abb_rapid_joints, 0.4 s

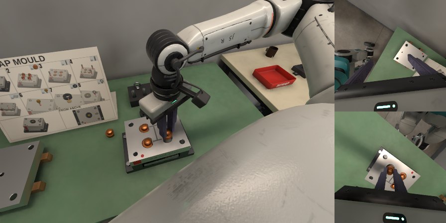R joints 104 50 -103 130 -85 82 -110, 335 -180 136, 0 0 -100, -15 99 0, 23. L joints 150 65 -133 115 115 -93 -27, 370 330 271, 0 0 -100, 93 36 0, 128. Torso joints 362. Base. Head -34 50. Camera 133 -43 526, 53 -36 -77, -56 -83 0
T_ROB_R: MoveAbsJ [104.0,50.4,-103.4,130.4,-84.7,82.3,-110.2], vmax, fine, tool0;
T_ROB_R: g_MoveTo 22.6;
T_ROB_L: MoveAbsJ [149.7,65.2,-132.5,115.1,115.3,-93.3,-26.9], vmax, fine, tool0;
T_ROB_L: g_MoveTo 128.0;
Set_torso [361.6];
Set_base [0.0,0.0,0.0];
Set_head [-34.3,50.4];

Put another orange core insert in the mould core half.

T_ROB_R: MoveAbsJ [103.8,50.3,-103.5,130.6,-85.2,82.3,-111.0], vmax, fine, tool0;
T_ROB_R: g_MoveTo 0.0;
Set_head [-34.2,50.4];
